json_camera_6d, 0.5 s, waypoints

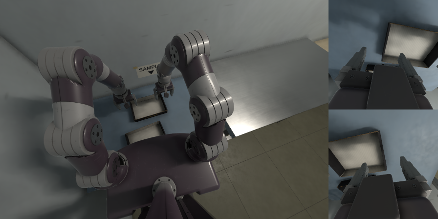R -3 -91 786, -1 46 89, 95 -27 16, 94. L -230 -26 752, 0 46 89, 95 -27 14, 94. Base. Camera 771, 0 -46 -89
{"right": {"position": [-0.003, -0.091, 0.786], "rotation": [-0.314, -0.843, 0.436, 0.949, -0.273, 0.156], "gripper": 0.094}, "left": {"position": [-0.230, -0.026, 0.752], "rotation": [-0.306, -0.846, 0.436, 0.952, -0.271, 0.142], "gripper": 0.094}, "base": [0.000, 0.000, 0.000]}

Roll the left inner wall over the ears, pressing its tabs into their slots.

{"right": {"position": [0.008, -0.100, 0.778], "rotation": [-0.314, -0.841, 0.441, 0.950, -0.277, 0.148], "gripper": 0.094}, "left": {"position": [-0.233, -0.030, 0.742], "rotation": [-0.305, -0.846, 0.438, 0.952, -0.272, 0.137], "gripper": 0.094}, "base": [0.000, 0.000, -0.001]}
